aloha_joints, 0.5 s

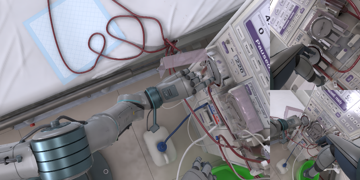R joints 137 25 50 109 79 49 -130, 538 -1 965, 0 0 -100, 95 32 0, 93, tips 15 -10 122, 21 103 119, 4 105 123, -13 105 119, -28 101 98. L joints 114 -11 -9 95 -13 79 -25, 695 213 832, 76 17 -62, -64 13 -75, 47, tips 16 0 122, 21 -95 122, 5 -28 74, -8 -26 68, -19 -29 65. Torso joints 736. Camera 466 144 1710, 5 13 -99, 93 -36 0
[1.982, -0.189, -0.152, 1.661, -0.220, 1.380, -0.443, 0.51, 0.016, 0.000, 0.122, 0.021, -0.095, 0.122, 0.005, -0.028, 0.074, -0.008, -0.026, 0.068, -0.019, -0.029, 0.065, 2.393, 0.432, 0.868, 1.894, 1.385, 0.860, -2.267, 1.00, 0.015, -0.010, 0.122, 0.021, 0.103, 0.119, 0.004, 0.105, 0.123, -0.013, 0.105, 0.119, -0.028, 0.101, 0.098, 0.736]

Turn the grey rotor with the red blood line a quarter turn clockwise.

[1.985, -0.178, -0.149, 1.643, -0.206, 1.308, -0.449, 0.35, 0.017, 0.001, 0.122, 0.021, -0.086, 0.123, 0.005, -0.028, 0.074, -0.008, -0.026, 0.068, -0.017, -0.029, 0.064, 2.381, 0.425, 0.869, 1.877, 1.392, 0.860, -2.278, 1.00, 0.015, -0.010, 0.122, 0.021, 0.103, 0.119, 0.004, 0.105, 0.123, -0.013, 0.105, 0.119, -0.028, 0.101, 0.098, 0.736]
